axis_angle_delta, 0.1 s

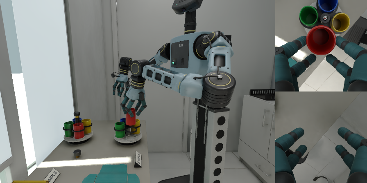R 432 -218 193, 26 12 -96, 41 -91 0, 57, tips 19 -37 131, 19 37 131, -19 36 131, -19 -36 131. L 422 127 172, 11 -27 -96, -93 -36 0, 42, tips 19 29 130, 19 -29 131, -19 -17 128, -19 17 128. Base. Camera 587 844 411, -25 -95 -19, -97 26 -2

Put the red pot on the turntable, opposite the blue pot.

right position: 0.0 0.0 0.0; gripper: 5.7; thumb: 0.0 0.0 0.0; index: 0.0 0.0 0.0; middle: 0.0 0.0 0.0; ring: 0.0 0.0 0.0
left position: 0.0 0.0 -1.0; rotation: 0.23 0.80 -0.55 0.1; gripper: 2.8; thumb: 0.0 -0.8 -0.2; index: 0.0 1.4 -0.4; middle: 0.0 0.0 0.0; ring: 0.0 0.0 0.0
base: 0.0 0.0 0.0
